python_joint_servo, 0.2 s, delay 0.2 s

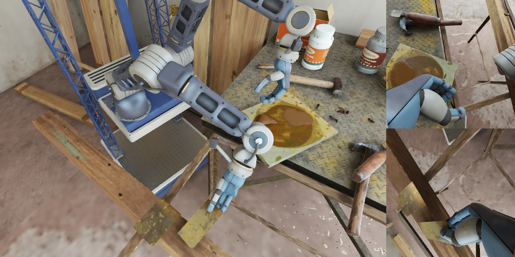R joints 3 49 22 68 -64 80 -75, 809 -218 92, 25 -96 -14, -14 11 -98, 0, tips 13 33 104, 17 43 105, 3 41 105, -11 39 102. L joints 8 22 -5 84 33 77 33, 690 99 209, -29 -82 -49, -54 -28 79, 30, tips 13 -18 104, 18 -60 105, 3 -61 106, -10 -61 102. Torso joints 368. Camera 981 -374 679, -53 38 -76, 64 77 -6
right.servo_j([0.056, 0.859, 0.391, 1.190, -1.108, 1.400, -1.304])
right.gripper.move(0.000)
right.move_thumb(0.013, 0.033, 0.104)
right.move_index(0.017, 0.043, 0.105)
right.move_middle(0.003, 0.041, 0.105)
right.move_ring(-0.011, 0.039, 0.102)
left.servo_j([0.132, 0.378, -0.090, 1.470, 0.571, 1.350, 0.579])
left.gripper.move(0.030)
left.move_thumb(0.013, -0.018, 0.104)
left.move_index(0.018, -0.060, 0.105)
left.move_middle(0.003, -0.061, 0.106)
left.move_ring(-0.010, -0.061, 0.102)
torso.move(0.368)

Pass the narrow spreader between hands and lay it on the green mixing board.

right.servo_j([0.120, 0.582, 0.530, 1.634, -1.196, 1.145, -1.507])
right.move_thumb(0.014, 0.048, 0.097)
right.move_index(0.016, 0.033, 0.101)
right.move_middle(0.004, 0.036, 0.103)
right.move_ring(-0.010, 0.037, 0.101)
left.servo_j([0.147, 0.621, -0.064, 1.277, 0.721, 1.445, 0.778])
left.move_thumb(0.013, -0.017, 0.104)
left.move_index(0.018, -0.061, 0.105)
left.move_middle(0.003, -0.061, 0.105)
